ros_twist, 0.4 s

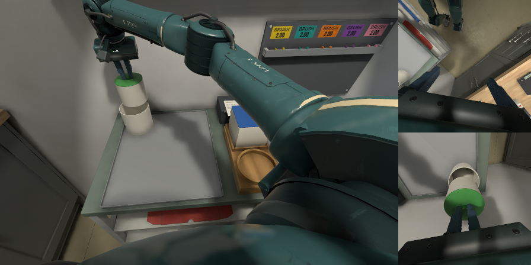R 681 -230 1081, 21 -12 -97, 47 88 0, 14. L 332 278 1273, 0 0 -100, 0 100 0, 110. Base. Head -40 45. Camera 92 -53 1371, 54 -46 -71, -65 -76 0

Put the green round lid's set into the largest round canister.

right_twist: {linear: {x: -0.020, y: 0.029, z: -0.031}, angular: {x: 0.05, y: 0.03, z: 0.00}}
right_gripper: {position: 0.000}
left_twist: {linear: {x: 0.000, y: 0.000, z: 0.000}, angular: {x: 0.00, y: 0.00, z: 0.00}}
left_gripper: {position: 0.110}
cmd_vel: {linear: {x: 0.000, y: 0.000}, angular: {z: 0.000}}
head: {pan: 0.00, tilt: 0.00}
